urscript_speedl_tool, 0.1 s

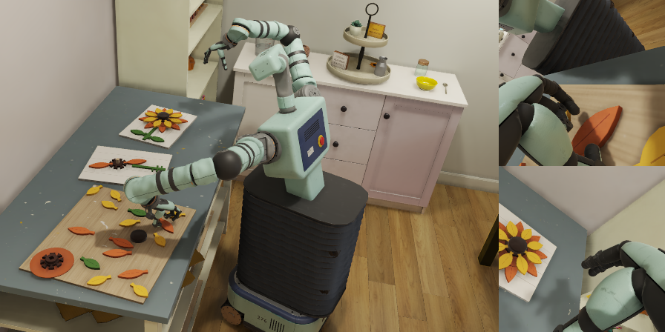R -55 874 2036, 0 100 0, -87 0 50, 81, tips 13 -10 103, 18 89 104, 3 90 105. L -161 1148 1322, 1 100 1, -78 1 -63, 25, tips 13 -14 90, 13 -65 91, 5 -37 62. Base. Camera 1173, 6 56 83, 100 -10 0

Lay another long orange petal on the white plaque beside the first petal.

speedl(in_tool([0.000, 0.000, 0.000, 0.00, 0.00, 0.00]), a=5) # right
rq_move(0) # right
set_thumb([0.000, 0.000, 0.000]) # right
set_index([0.000, 0.000, 0.000]) # right
set_middle([0.000, 0.000, 0.000]) # right
speedl(in_tool([0.001, 0.000, 0.049, -0.06, 0.04, -0.08]), a=5) # left
rq_move(176) # left
set_thumb([0.000, 0.000, 0.000]) # left
set_index([0.000, 0.000, 0.000]) # left
set_middle([0.000, 0.000, 0.000]) # left
set_base([0.000, 0.000, 0.00])
